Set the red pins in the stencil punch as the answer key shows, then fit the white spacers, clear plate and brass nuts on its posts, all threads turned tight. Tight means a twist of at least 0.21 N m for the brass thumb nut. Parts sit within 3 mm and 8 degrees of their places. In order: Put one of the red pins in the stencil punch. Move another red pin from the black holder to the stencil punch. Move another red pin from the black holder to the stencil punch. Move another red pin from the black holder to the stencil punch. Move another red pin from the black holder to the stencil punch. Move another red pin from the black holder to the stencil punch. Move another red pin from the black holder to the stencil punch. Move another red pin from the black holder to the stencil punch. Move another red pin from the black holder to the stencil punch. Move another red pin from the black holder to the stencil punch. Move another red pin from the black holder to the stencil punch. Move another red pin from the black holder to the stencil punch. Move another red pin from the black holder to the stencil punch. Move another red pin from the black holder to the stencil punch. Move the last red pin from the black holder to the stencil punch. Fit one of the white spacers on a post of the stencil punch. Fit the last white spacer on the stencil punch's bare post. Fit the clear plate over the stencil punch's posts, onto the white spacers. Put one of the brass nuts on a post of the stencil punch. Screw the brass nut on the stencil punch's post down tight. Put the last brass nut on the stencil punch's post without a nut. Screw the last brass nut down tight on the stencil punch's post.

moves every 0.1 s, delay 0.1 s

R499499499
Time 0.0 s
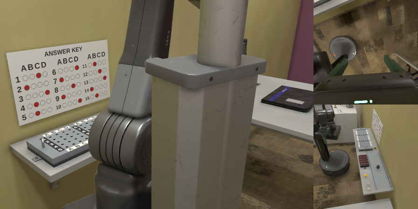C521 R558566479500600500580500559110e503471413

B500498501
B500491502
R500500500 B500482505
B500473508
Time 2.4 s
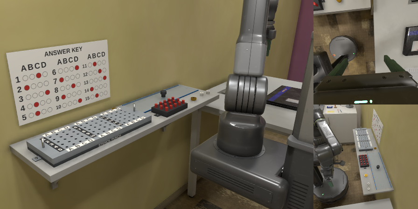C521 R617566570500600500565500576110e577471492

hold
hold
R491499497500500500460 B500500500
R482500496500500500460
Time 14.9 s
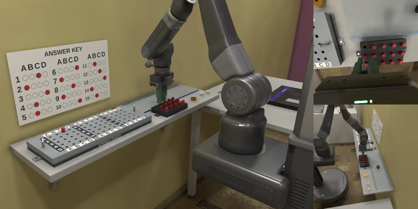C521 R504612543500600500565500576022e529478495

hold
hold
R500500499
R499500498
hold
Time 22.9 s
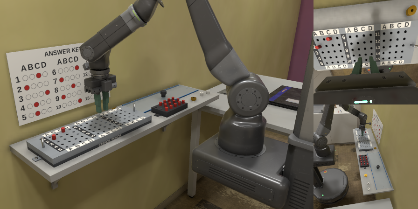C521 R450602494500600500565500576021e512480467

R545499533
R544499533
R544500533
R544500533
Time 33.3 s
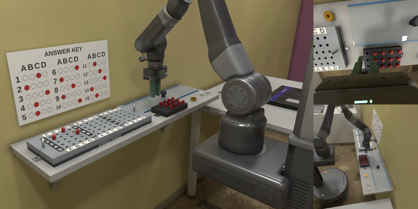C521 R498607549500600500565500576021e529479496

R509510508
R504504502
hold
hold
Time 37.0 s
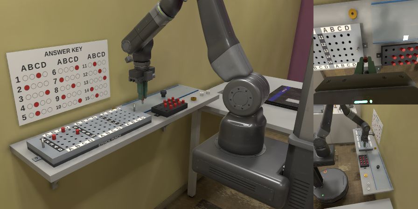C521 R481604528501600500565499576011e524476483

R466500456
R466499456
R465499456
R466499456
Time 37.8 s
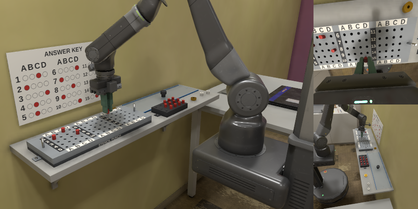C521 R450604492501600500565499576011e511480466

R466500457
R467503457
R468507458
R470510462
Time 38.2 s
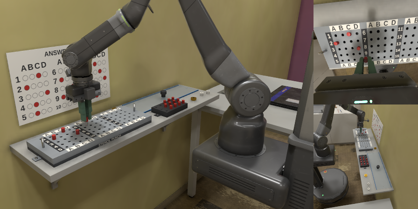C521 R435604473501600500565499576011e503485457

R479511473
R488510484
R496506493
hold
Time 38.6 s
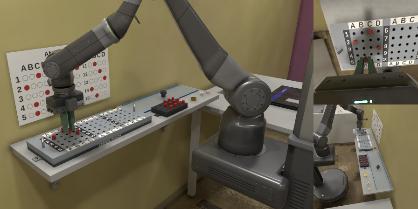C521 R425609461501600500565499576011e496492451

hold
R501499501
R501500501
R501506500
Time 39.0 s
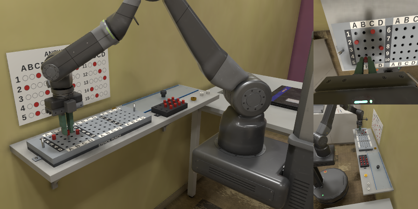C521 R424610461500600500565500576011e495492451

R502512500
R502515500
R501515500500500501510
R500510500
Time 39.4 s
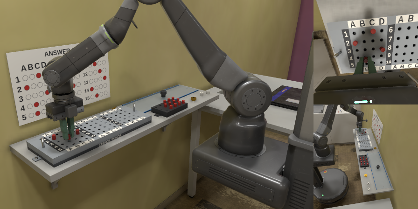C521 R425615461500600500565500576011e493494450

hold
hold
hold
hold
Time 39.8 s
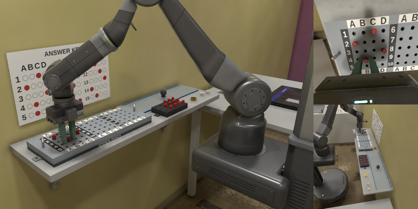C521 R424617461500600500565500576021e492495450

R502497500
R502491500
R503483501
R508474508
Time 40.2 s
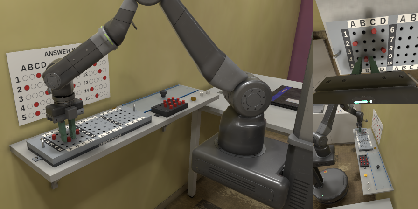C521 R424615461500600500565500576021e493495450

R515470516
R525474526
R533483534
R537491539
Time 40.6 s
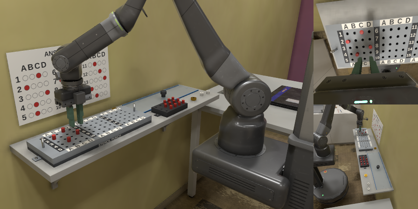C521 R432604469500600500565500576021e501487454

R537495540
R537498540
R537499540
R538499540
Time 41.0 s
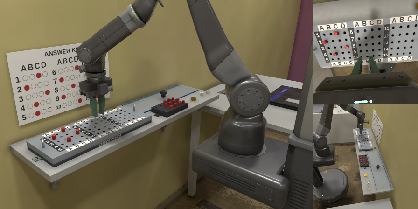C521 R448603485500600500565500576021e510480462

R538499540
R538499540
R538499540
R538499539
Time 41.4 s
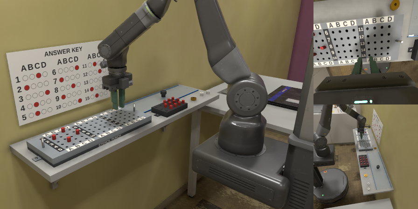C521 R464602502499600500565501576021e518476470

R538500539
R537500540
R537500540
R537500540
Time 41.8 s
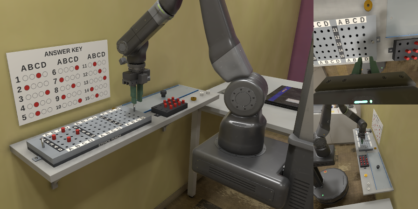C521 R480603519499600500565501576021e525474477

R537502539
R537505539
R536508539
R534512537
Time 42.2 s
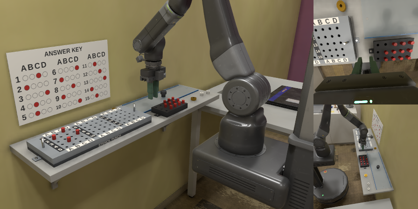C521 R496604535499600500565501576021e531474486

R531517533
R522517523
R513514513
R505507505
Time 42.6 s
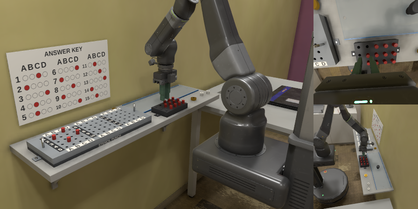C521 R508611548499600500565501576021e532478497

hold
R501499499
hold
R501501499
R500507499
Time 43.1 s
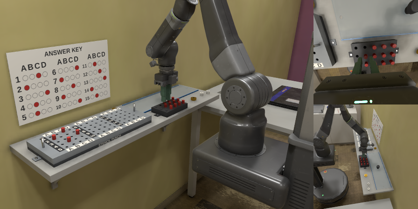C521 R508612548500600500565500576021e531479499

R500514499
R500515499
R501511499
R500505499
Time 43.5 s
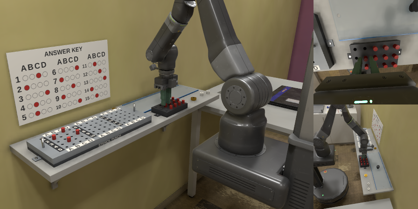C521 R508617548500600500565500576021e529481501

hold
hold
R501499499500500500485
hold
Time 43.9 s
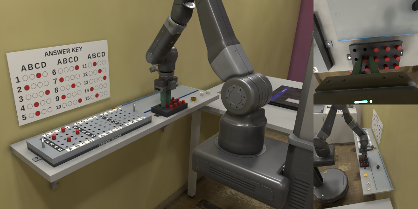C521 R508618548500600500565500576021e528482502

hold
hold
R500498499
R500491499
R500482499
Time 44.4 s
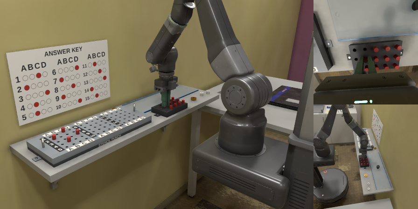C521 R508618548500600500565500576011e528482502

R500472498
R496467494
R486473482
R476484469
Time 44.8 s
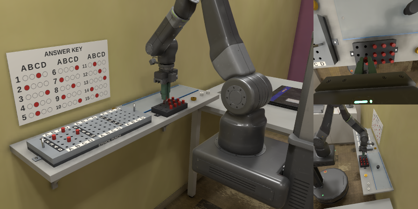C521 R508608547500600500565500576011e533477495

R469493460
R466497457
R465499456
R465500456
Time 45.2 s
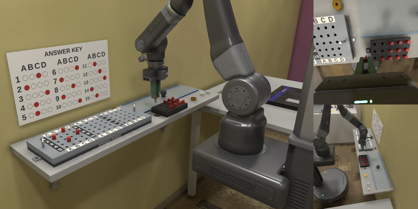C521 R495604533500600500565499576011e531474485

R465500456
R465499456
R465499456
R465500457
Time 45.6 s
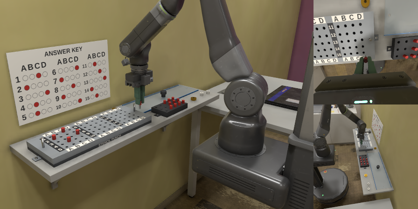C521 R479604514500600500565499576011e525474476

R465500457
R465500457
R465499457
R465500457
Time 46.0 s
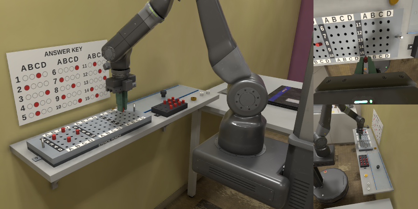C521 R464604496500600500565499576011e519476468

R465500456
R466500457
R466500457
R466502457
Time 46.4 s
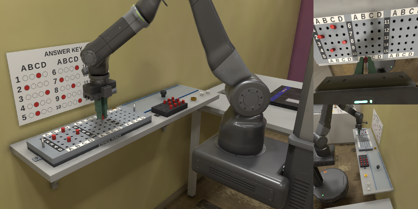C521 R448604478500600500565499576011e511480459

R467506459
R470510463
R478512473
R488511484
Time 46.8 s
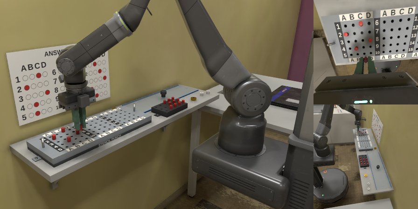C521 R433607461500600500565499576011e502486451

R496506493
R500501498
hold
hold
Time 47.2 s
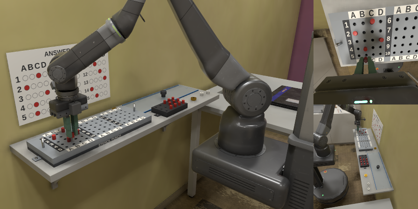C521 R429610456500600500565500576011e498489448

hold
hold
R502499501
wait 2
R501499501
hold
R501500500
R502506500
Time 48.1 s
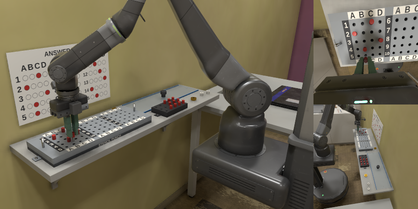C521 R430610457500600500565500576011e498489449

R502512500
R501515501
R501514500500500500510
R501509500
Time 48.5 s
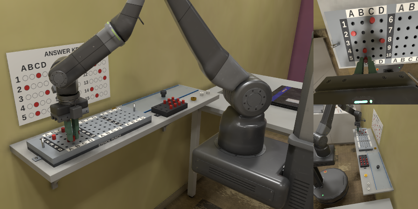C521 R430614457500600500565500576011e496491448

hold
hold
R501498500
R502491500
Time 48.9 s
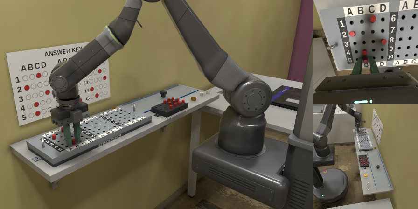C521 R430617457500600500565500576021e495493448

R503483502
R508474507
R515470515
R525474526
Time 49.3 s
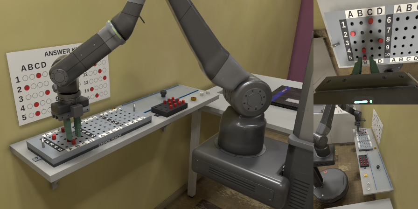C521 R431611458500600500565500576021e499489449

R533483534
R537491538
R538496540
R538498540
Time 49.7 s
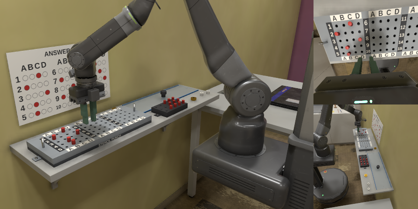C521 R443603471500600500565500576021e510481456

R538499540
R538499539
R538499539
R538499540
